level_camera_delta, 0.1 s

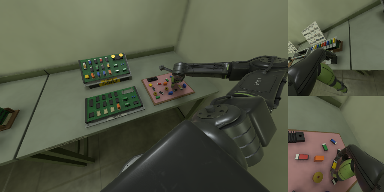R 218 500 521, 0 100 -1, 45 1 89, 15, tips 15 26 124, 16 68 125, 6 43 71, -10 40 63, -21 40 56. L -553 262 33, 1 100 0, 74 -1 -67, 96, tips 15 12 123, 21 -106 124, 4 -106 125, -13 -107 122, -28 -104 102. Base. Head -36 51. Camera 524, 0 77 63, 100 0 0

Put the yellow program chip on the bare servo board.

R479464493500495500485t501510498i501490498m500500498r500500498l501501498 L500500500500500500500 B500500500
